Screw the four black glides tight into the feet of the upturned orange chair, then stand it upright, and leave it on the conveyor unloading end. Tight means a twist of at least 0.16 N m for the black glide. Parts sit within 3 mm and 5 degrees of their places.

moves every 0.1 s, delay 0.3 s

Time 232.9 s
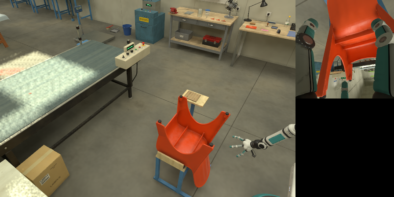C538 R704872540455574550423439521158t500410646i586472646m553572647r447573647l414472647e767739471

R501521500e500521500
R501519499e501521499
R501520500e500521500
R501520500e500521500
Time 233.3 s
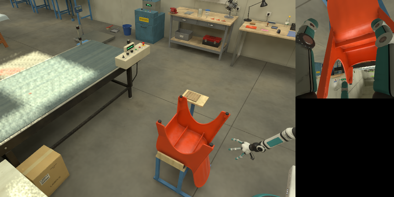C538 R704880540455574550423439521158t500410646i586472646m553572647r447573647l414472647e767746471

R501520500e500521500
R501520500e500521500
R501520500e500521500
R501519500e500521499
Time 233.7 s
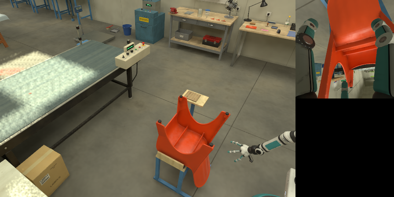C538 R704889540455574550423439521158t500410646i586472646m553572647r447573647l414472647e767755471

R501519499e500521499
R501520499e500521500
R501519500e500520499
R501516500e502519498
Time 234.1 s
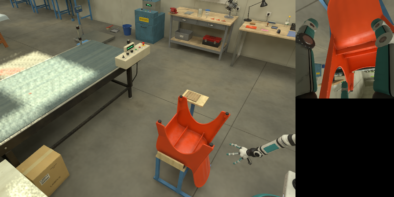C538 R704898540455574550423439521158t500410646i586472646m553572647r447573647l414472647e767764471

R501513500e503517496
R501509500e502512497
R501506500e500507499
Re499503501
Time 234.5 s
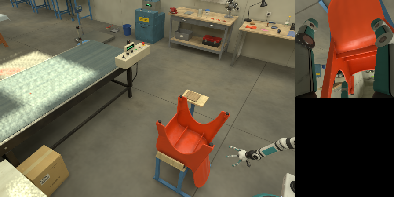C538 R704907540455574550423439521158t500410646i586472646m553572647r447573647l414472647e768774470

hold
hold
hold
R497500505499503503500t500503501i497501501m499498500r501498500l502501500
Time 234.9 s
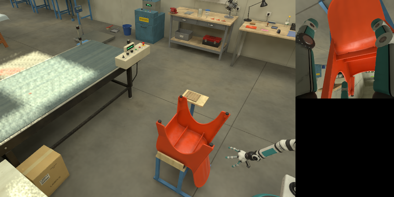C538 R704909540455574550423439521158t500410646i586472646m553572647r447573647l414472647e768776469

R494500510499507507500t500506500i494502500m497496499r503495499l506502499
R492500514499509510500t500509500i491503500m495493500r505493500l508503500
R491499517498511512500t500510500i490503500m494492500r506492500l509503500
R490499519497512513500t500509500i490503500m494492500r506492500l509503500
R489500520497512514500t500507500i490503500m494492500r506492500l510503500
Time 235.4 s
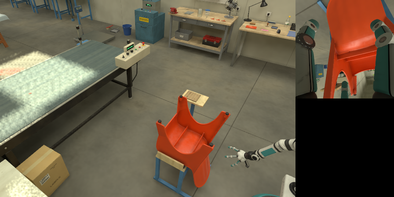C538 R703910542454572552427436525158t500413647i583473647m551570647r449570647l417473647e767777471

R490500520497512514500t500506500i490504500m494492500r507491500l510503500
R490500519497512514500t500506500i496502500m498497500r503497500l504501500
R491501518498512515500t500506500i496502500m498497500r503497500l504501500
R492501519498511515500t500506500i497501500m498497500r502497500l504501500
